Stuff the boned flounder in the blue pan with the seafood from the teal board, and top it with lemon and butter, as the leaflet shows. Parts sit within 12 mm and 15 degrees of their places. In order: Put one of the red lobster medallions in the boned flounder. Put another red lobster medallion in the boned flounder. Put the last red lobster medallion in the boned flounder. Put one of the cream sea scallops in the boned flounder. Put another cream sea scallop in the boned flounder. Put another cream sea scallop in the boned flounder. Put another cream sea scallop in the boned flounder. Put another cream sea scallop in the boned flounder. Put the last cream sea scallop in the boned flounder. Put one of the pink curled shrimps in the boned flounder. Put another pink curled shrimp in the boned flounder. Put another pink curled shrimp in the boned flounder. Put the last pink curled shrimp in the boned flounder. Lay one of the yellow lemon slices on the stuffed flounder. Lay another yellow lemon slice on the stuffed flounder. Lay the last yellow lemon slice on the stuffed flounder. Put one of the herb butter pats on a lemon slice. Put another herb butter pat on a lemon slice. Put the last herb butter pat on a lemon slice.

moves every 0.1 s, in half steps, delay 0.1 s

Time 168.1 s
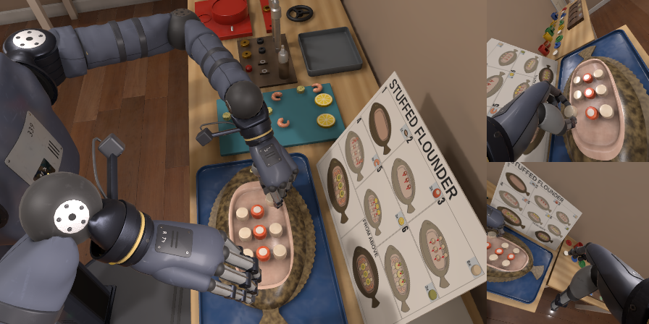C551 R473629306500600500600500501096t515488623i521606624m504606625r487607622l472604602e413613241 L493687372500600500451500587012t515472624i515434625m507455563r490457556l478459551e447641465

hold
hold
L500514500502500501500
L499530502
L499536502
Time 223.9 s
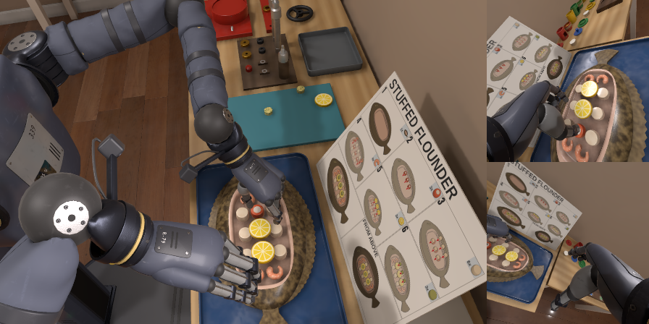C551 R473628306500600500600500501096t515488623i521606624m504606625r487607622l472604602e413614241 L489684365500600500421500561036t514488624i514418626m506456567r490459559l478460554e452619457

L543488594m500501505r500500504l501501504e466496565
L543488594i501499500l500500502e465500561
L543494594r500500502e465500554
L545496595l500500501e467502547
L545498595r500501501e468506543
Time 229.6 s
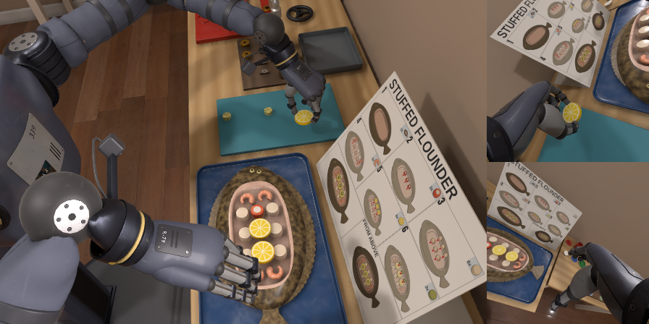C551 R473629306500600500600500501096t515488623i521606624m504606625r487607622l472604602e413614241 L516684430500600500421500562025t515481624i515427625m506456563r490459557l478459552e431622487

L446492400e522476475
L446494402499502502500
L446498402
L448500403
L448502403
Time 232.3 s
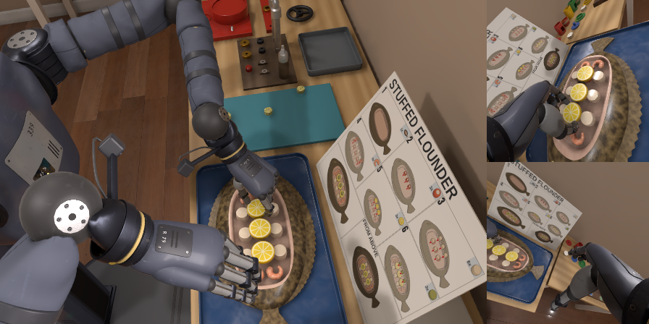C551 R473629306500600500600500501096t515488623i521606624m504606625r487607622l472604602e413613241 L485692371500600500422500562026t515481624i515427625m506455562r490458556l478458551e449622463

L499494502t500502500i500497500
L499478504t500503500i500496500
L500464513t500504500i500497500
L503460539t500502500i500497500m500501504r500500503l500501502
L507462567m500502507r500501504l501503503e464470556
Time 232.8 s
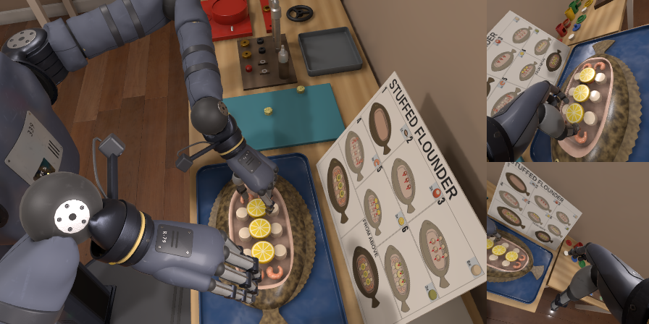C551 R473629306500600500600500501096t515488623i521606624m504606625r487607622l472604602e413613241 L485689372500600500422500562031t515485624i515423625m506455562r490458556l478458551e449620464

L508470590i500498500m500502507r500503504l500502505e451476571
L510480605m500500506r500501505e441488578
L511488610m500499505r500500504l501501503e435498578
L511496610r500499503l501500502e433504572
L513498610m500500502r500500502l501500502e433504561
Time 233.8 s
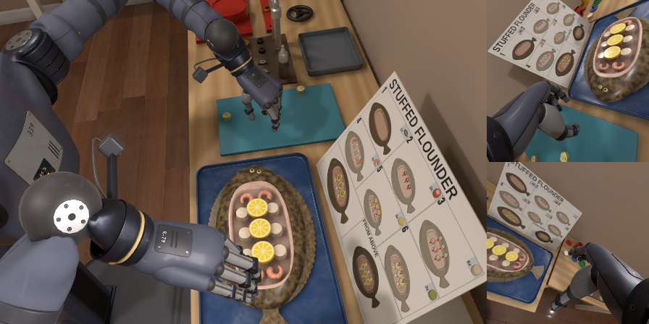C551 R473628306500600500600500501096t515488623i521606624m504606625r487607622l472604602e413613241 L490681424500600500422501562034t515486624i515420625m506457574r490460566l479461559e416618498

L510520597
L509520580e471504512
L505522554e486500506
L503518530e495506503
L502512513
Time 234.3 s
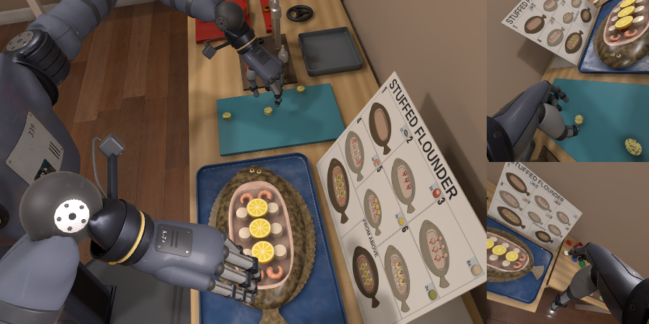C551 R473629306500600500600500501096t515488623i521606624m504606625r487607622l472604602e413614241 L493687451500600500422501562034t515486624i515420625m506457574r490460566l479461559e406621503

hold
L500500500
hold
L500502500t500496500i500504500
L500518500t500495500i500505500
L501536498i500505500
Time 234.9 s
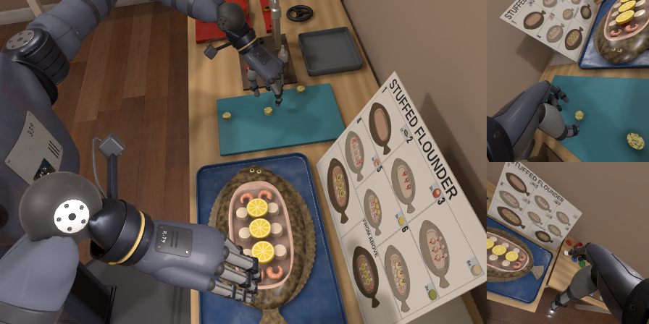C551 R473629306500600500600500501096t515488623i521606624m504606625r487607622l472604602e413613241 L493689453500600500422500562033t515486624i515420625m506457574r490460566l479461559e406622503

L501542498499500502500t500496500i500504500
L500538500t500497500i500504500
L500528500t500497500i500504500
L498516499t500497500
L498506499i500502500
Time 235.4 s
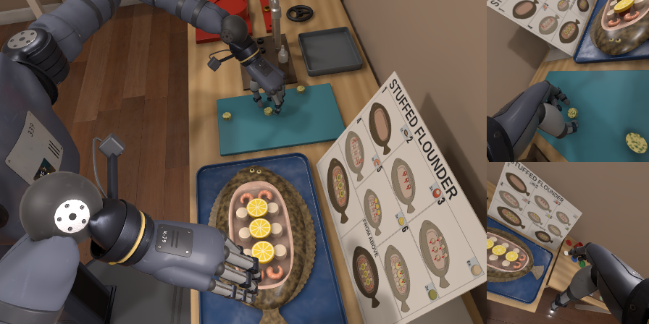C551 R473629306500600500600500501096t515488623i521606624m504606625r487607622l472604602e413613241 L493698453499600500422500562023t515480624i515428625m506457574r490460566l479461559e408625502

Lt500493499i501507499m500500498r500500498l500499498
L500500500t500499500i500501500m499500500r500500501l500499500
Lt500496499i500504499m500500499r500500499
Lt499499501i499501501m500500501r500500501l500500501
Lt500498501i500502501
Lt500498501i500503501
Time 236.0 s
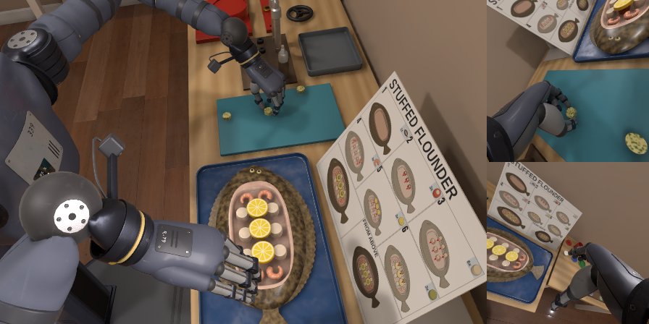C551 R473628306500600500600500501096t515488623i521606624m504606625r487607622l472604602e413613241 L493699453499600500422500562014t515474623i516433625m506457573r490460565l478460559e408625502

Lt500495500i500506500
Lt500495500i500507500
Lt500498500
Lt500496499i501506498
Lt501491497i502509496m500500497r500500498l501500498
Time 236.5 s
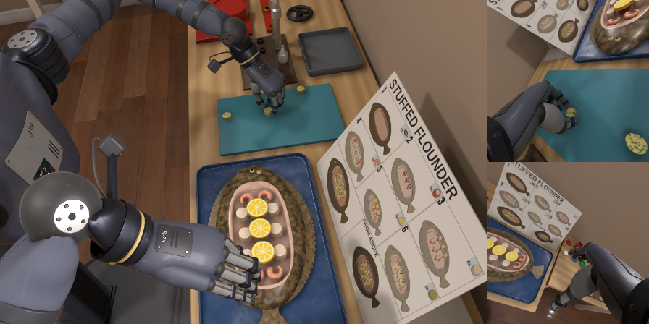C551 R473628306500600500600500501096t515488623i521606624m504606625r487607622l472604602e413613241 L493699452500600500422500562010t515471625i515437627m506457574r490460566l478461559e408625502

Lt501487496i502511496r500500497
L500490500m500500497r500500497l501500497
L499476498m500500497r500500497
L498462485m500500497r500500497l501500498
L499454468i501512496m500500497r500500497l500500498
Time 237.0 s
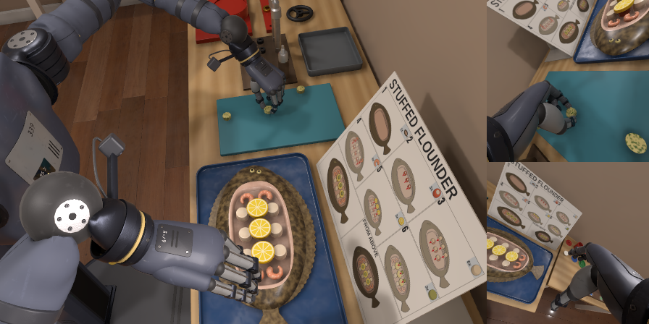C551 R473629306500600500600500501096t515488623i521606624m504606625r487607622l472604602e413613241 L493698452499600500422500562008t515470624i516438625m506456571r490460563l479460556e408624503

L496454443
L495460419m500500497r500499497l500500498e532476483
L496468403
L494474396500498500500m500500497r500499498l500499498
L492478395500498500500
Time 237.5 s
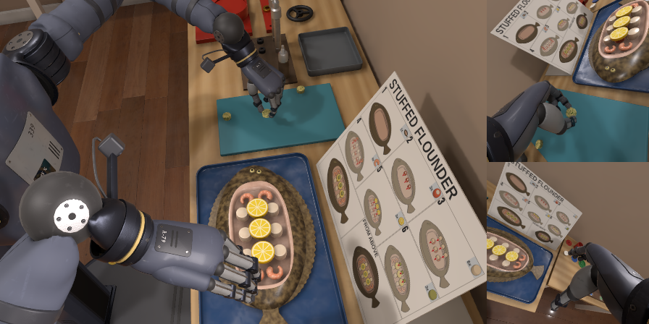C551 R473629306500600500600500501096t515488623i521606624m504606625r487607622l472604602e413614241 L492686435500600500422500562008t515470624i515439625m507456566r491459558l479460553e414619500

L492480395m500499498r499499499
L492484393e562482452
L494488394500498500500m500499499r499499499l500499499e565482444
L495490392e565482436
L492492393
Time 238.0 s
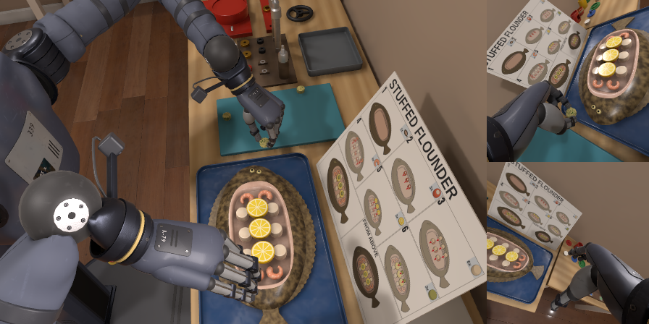C551 R473628306500600500600500501096t515488623i521606624m504606625r487607622l472604602e413613241 L491681406500600500421499561009t515470624i515439625m507455563r490458557l478459552e430615487

L492492393
L492496393501498498500
L492498393e553496416
L492498393e547498412
L492500393e541498406
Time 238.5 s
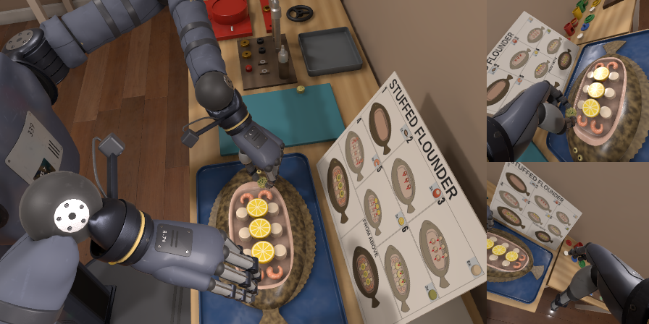C551 R473629306500600500600500501096t515488623i521606624m504606625r487607622l472604602e413613241 L489679376500600501420499560009t515470624i515439625m507455563r490458556l478458551e447613466

L492504395498498499500e535502406
L495506407
L495508421
L495514446
L497514468
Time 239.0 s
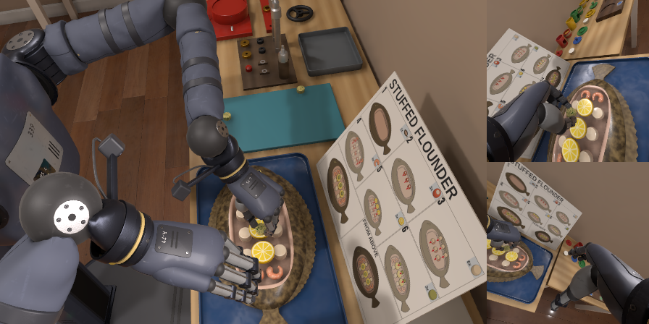C551 R473628306500600500600500501096t515488623i521606624m504606625r487607622l472604602e413613241 L487681349500600500420500559009t515470624i515439625m507455563r490458556l478458551e456614442

L500510487
L501504498
hold
hold
L500512500500498500500
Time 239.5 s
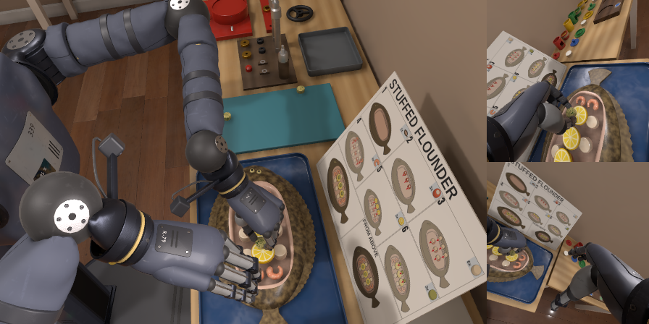C551 R473628306500600500600500501096t515488623i521606624m504606625r487607622l472604602e413613241 L487683345500600500420500559009t515470624i515439625m507455563r490458556l478458551e457616438

L500524500
L500526500
L500522500e501506496
L500516500
L500508500
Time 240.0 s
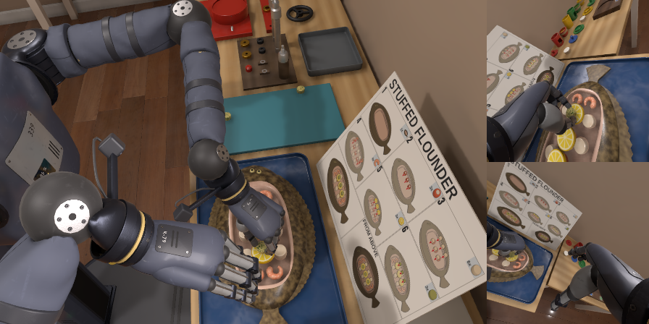C551 R473628306500600500600500501096t515488623i521606624m504606625r487607622l472604602e413613241 L487688345500600500419500559009t515470624i515439625m507455563r490458556l478458551e457619437

L500506500
hold
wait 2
Lt501494499i501506499
L499502502t499500500i500501500
L499500502t500502500i500499500
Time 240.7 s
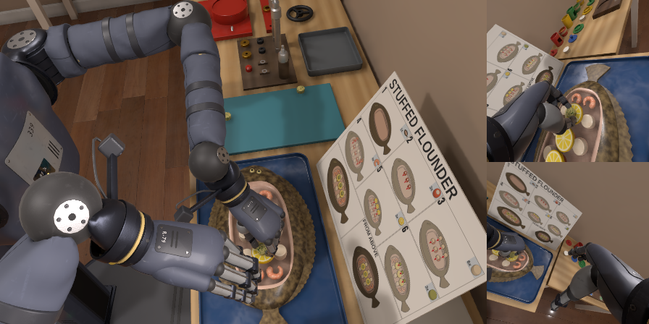C551 R473629306500600500600500501096t515488623i521606624m504606625r487607622l472604602e413613241 L487689345500600500419500559009t515470624i515438625m507455563r490458556l478458551e457620437

L499494502t500503500i500498500
L499478504t501503500i500496500
L499466510t500505500i500493500m500500502r500501502l500501501
L492464533t500503500m500499504r501503503l500501504
L487468559m500500506r500501506l500501503
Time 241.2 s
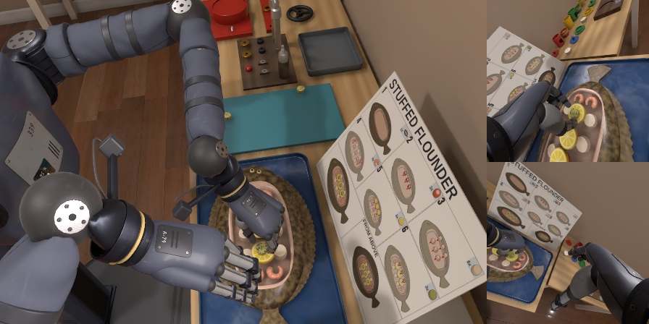C551 R473629306500600500600500501096t515488623i521606624m504606625r487607622l472604602e413613241 L487685346501600500419500559016t515475624i515433626m507455563r490458557l478459551e457617439

L483474583m500500506r500500504l501501505e478476581
L479482596m500501504r500500503e470476587
L479488598r500500502l501501504
L479494598501500502500m499500502r500500502l500500502
L480498601r500500502
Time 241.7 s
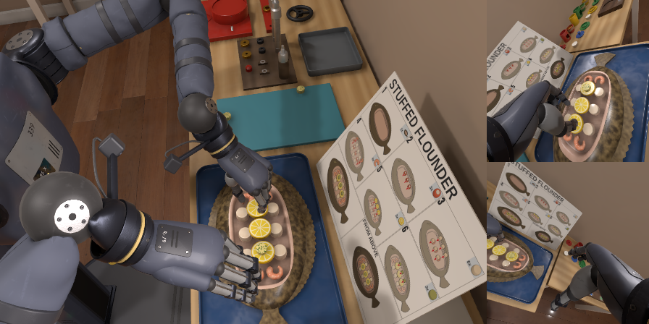C551 R473629306500600500600500501096t515488623i521606624m504606625r487607622l472604602e413613241 L482679368501600500419501559020t515477624i515429626m507455571r490460563l479461558e450612461

L480500601m500500502r500500502l500500501e442496589
L478502600
L479502598r500500501
L479504598m500501501
L479506598
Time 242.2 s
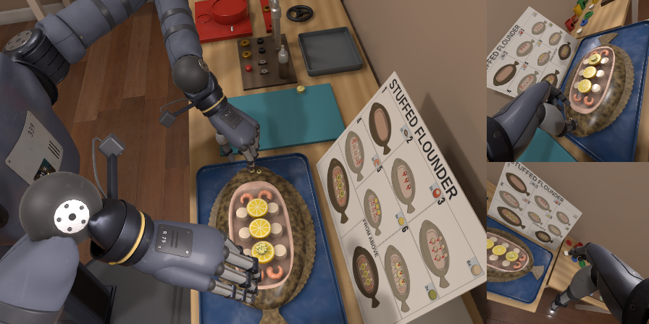C551 R473628306500600500600500501096t515488623i521606624m504606625r487607622l472604602e413613241 L476679395500600500419500558020t515477624i515429626m506456573r490460566l478461560e432613485

L480508601e408512569
L481508599e407512558
L479510598e403518552
L479512598
L481514599
